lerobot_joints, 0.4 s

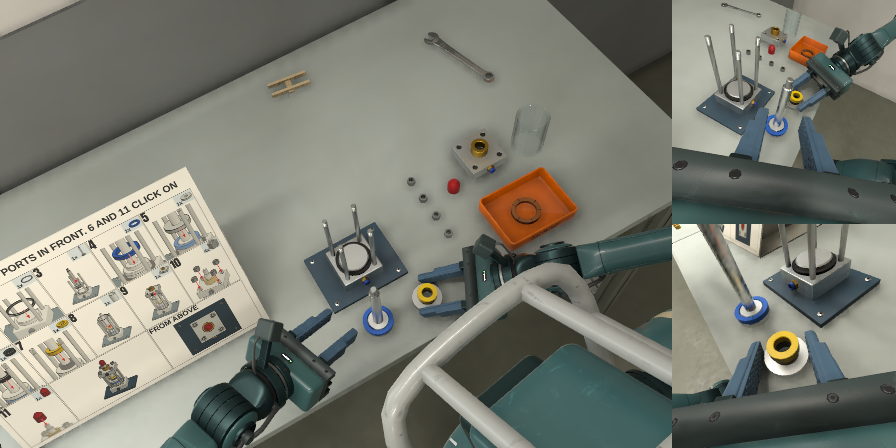R joints 48 66 -84 129 -146 15 24, 382 -84 17, 44 77 -46, 87 -49 0, 47. L joints 100 70 -113 139 -96 17 -3, 361 78 144, 31 -82 -47, -94 -35 0, 35. Torso joints 336. Base. Camera 43 138 1019, 46 -14 -88, -47 -88 -11
{"right_j1.pos": 48.2, "right_j2.pos": 65.5, "right_j3.pos": -84.0, "right_j4.pos": 128.7, "right_j5.pos": -145.8, "right_j6.pos": 15.0, "right_j7.pos": 23.6, "right_grip.pos": 42, "left_j1.pos": 99.7, "left_j2.pos": 70.4, "left_j3.pos": -112.7, "left_j4.pos": 138.9, "left_j5.pos": -96.1, "left_j6.pos": 17.0, "left_j7.pos": -2.5, "left_grip.pos": 32, "t1.pos": 336.4, "forward.pos": 0.0, "left.pos": 0.0, "turn_left.pos": 0.0}

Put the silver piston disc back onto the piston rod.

{"right_j1.pos": 51.9, "right_j2.pos": 66.9, "right_j3.pos": -84.3, "right_j4.pos": 131.4, "right_j5.pos": -141.9, "right_j6.pos": 17.0, "right_j7.pos": 22.9, "right_grip.pos": 33, "left_j1.pos": 99.7, "left_j2.pos": 70.5, "left_j3.pos": -112.7, "left_j4.pos": 138.9, "left_j5.pos": -96.1, "left_j6.pos": 17.0, "left_j7.pos": -2.6, "left_grip.pos": 32, "t1.pos": 336.4, "forward.pos": 0.0, "left.pos": 0.0, "turn_left.pos": 0.0}
